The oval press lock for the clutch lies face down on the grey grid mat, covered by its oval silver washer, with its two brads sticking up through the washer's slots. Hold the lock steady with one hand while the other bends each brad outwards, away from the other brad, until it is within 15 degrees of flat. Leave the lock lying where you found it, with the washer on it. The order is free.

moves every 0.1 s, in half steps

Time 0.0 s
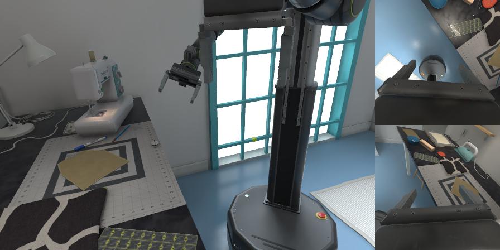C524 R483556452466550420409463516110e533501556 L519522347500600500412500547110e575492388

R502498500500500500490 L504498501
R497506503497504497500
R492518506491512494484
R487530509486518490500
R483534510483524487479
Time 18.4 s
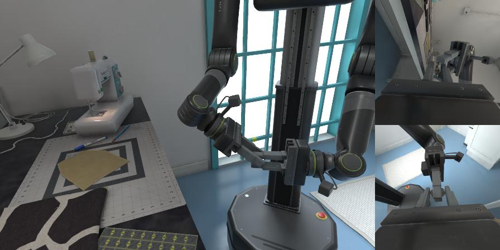C524 R540582382577561482477500403037e527531457 L534583383403500523500400500018e620531412

L505498514
L504498516
L504498517
R499498496 L504498516
L503498513500502500490
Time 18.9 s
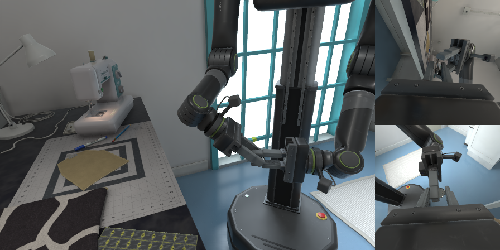C524 R540582382577561483478501402037e527531457 L535583386402500522500400500018e621532415

hold
L502498509
hold
hold
hold
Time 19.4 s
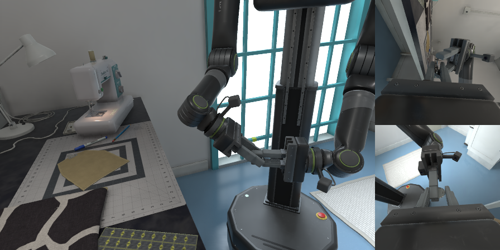C524 R540582383577561483478500402037e527531457 L535582386403500522500400500013e621532416

hold
hold
L501498502500500500500
hold
L501498502
hold
L501498502500500500500
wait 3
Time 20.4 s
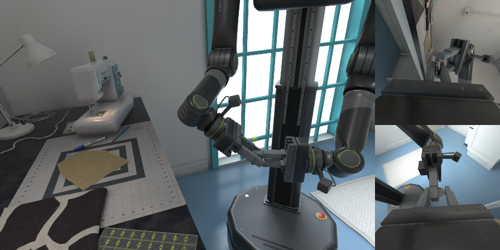C524 R540582382577561483478500402037e527531457 L535582386403500522499400498013e621532416

hold
L501498502498500500510
L501498502498500500505
hold
hold
hold
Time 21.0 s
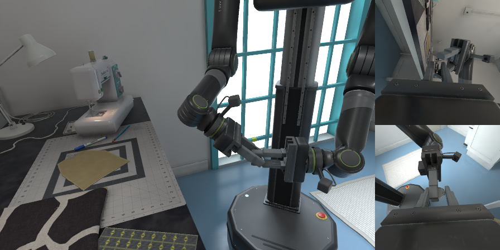C524 R540582382577561482478500403037e527531457 L535582386403501522499400499018e621532416

hold
L500500498498500501500
L499502489
L499502489
L501502502
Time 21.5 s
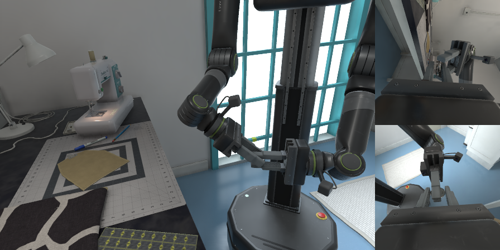C524 R540582382577561482477500403037e527531457 L534583384403500522500400500018e620532413

L505500514
L504498516
L504498516
L504498516
L503500511
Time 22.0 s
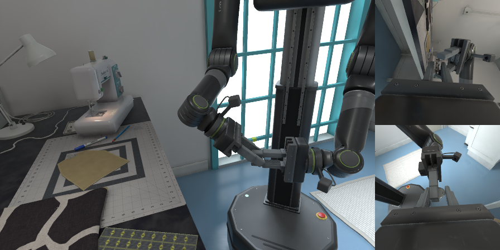C524 R541582383577561483478501402037e527531457 L535583386402500522500400500018e621532416

hold
L502500507500502502490
hold
hold
hold
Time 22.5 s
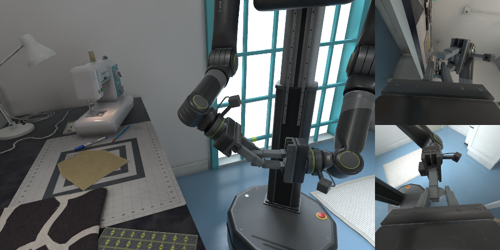C524 R540582382577561483478501402037e527531457 L535583386403499522501400500014e621532415

hold
hold
L502500507498500500500
hold
hold
L501498502500500500500
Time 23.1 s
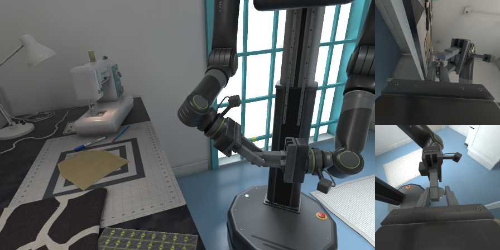C524 R540582382577561483478500402037e527531457 L535583386403500522500400500008e621532415

hold
hold
hold
L501498502500500500500
hold
hold
hold
L501498502
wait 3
L501498502
L501498502500500500509
hold
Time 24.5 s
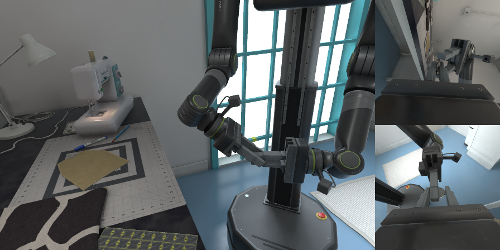C524 R540582382577561483478500402037e527531457 L534583385403500522500400498008e621532415

hold
hold
hold
hold
L500498500
L500500494498500501500
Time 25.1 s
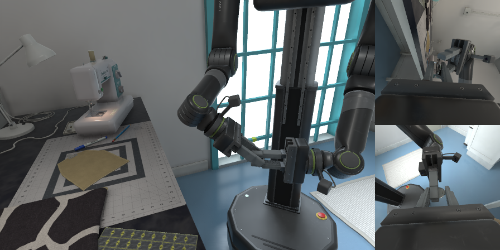C524 R540582382577561482478500403037e526531457 L534583385403500522500400499017e621532414

L499500487
L498498483
L498498483498500500500
L498498485
L499498487
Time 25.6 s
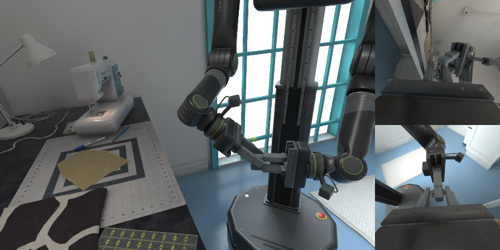C524 R540582381577561481477499403037e526531457 L533583382403500523500400500018e619530409

L499498487
L499498489500498500490
hold
hold
hold
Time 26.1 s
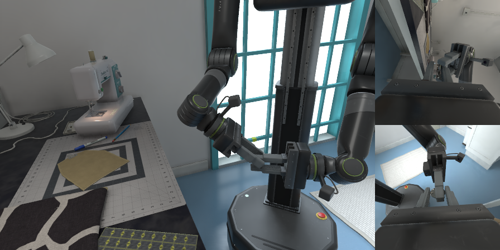C524 R540582381576562481477499403037e526530457 L533583381403499523501400500014e618530407

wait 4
L501498502500500500500
hold
hold
hold
L501498502500500500500
hold
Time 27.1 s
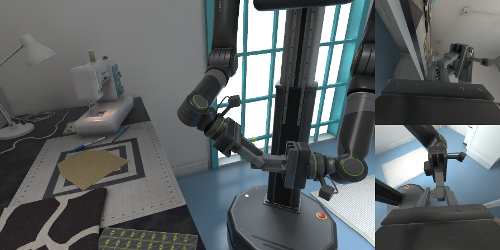C524 R540582382577562482477500403037e527531457 L533583381403499523501400500008e618530407

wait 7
L501498502500500500514
hold
hold
hold
hold
hold
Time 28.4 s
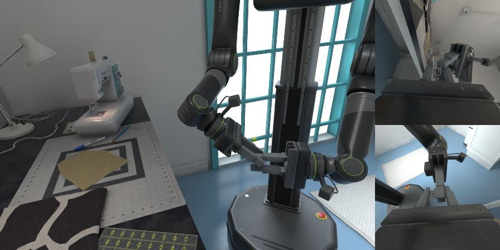C524 R540582382577561482477500403037e527531457 L533583381403499523501400500022e618530407

L506496501
L518498500500498498500
L535500499
L554500499
R500498502498502501500 L563496497500500500518
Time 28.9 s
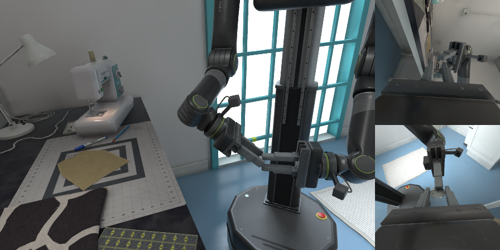C524 R540582382577561482477500403037e527531457 L542583381403500522500400500022e624532412

R495498505494510500500 L555492495
R489498510488520499500 L543486494
R484500517484528500500 L543476492
R477500519484532500500 L546466491
R474498522484534498500 L548462491
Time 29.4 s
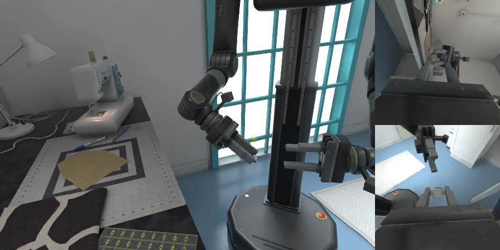C524 R536582385570558458456488411037e529534470 L555577378403501522500400500040e636535418

R471500526486534499500 L543464492
R466502531488536499500 L535472492
R463502532488536497500 L524480496
R460502537491536496500 L511490499
R457502539493538496500 L502496500
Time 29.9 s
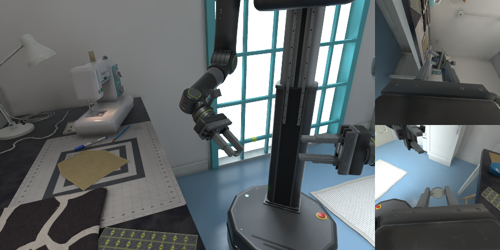C524 R525583394552550431428482433037e532535490 L562572376403500522500400500040e643535421

R454504542495538497500
R454504544495538497500
R452506546497538497500
R452506546499538498500
R449506547499538498500
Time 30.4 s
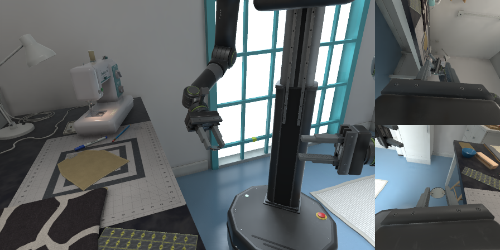C524 R512584406525547415409483463037e535532508 L562572376403500522500400500040e643535421

R449506549499536498500
R448506551499536496500
R448508551499538496500
R449510549501538496500
R451510550501538496500
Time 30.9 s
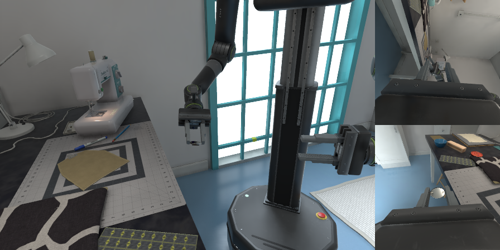C524 R497587419496547412401487497037e536528520 L562572377403500522500400500040e643535421

R451508550501538496500
R451508550501538496500
R451508548501538496500
R453510546501538496500
R455510547501538496500
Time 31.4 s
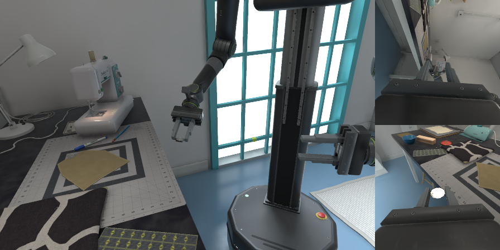C524 R483589433467548419406491533037e538525527 L562572377403500522500400500040e643535421

R456510545499538496500
R456510543499538496500
R458512543501538496500
R461514542501536496500
R463514540501536496500
